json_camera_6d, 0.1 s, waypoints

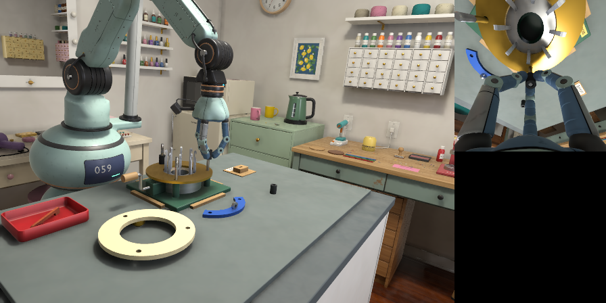R -50 3 839, -7 97 25, 33 -22 92, 13, tips 0 -14 146, 13 7 147, -13 7 147. Base. Camera 334, 7 -97 -25
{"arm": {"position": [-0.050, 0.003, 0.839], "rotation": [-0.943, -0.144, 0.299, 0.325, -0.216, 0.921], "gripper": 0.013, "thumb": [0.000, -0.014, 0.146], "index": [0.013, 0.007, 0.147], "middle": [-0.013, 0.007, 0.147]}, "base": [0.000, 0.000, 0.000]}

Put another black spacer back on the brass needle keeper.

{"arm": {"position": [-0.050, 0.008, 0.840], "rotation": [-0.943, -0.148, 0.298, 0.325, -0.217, 0.920], "gripper": 0.000, "thumb": [0.000, -0.010, 0.145], "index": [0.005, 0.004, 0.143], "middle": [-0.005, 0.003, 0.143]}, "base": [0.000, 0.000, 0.000]}
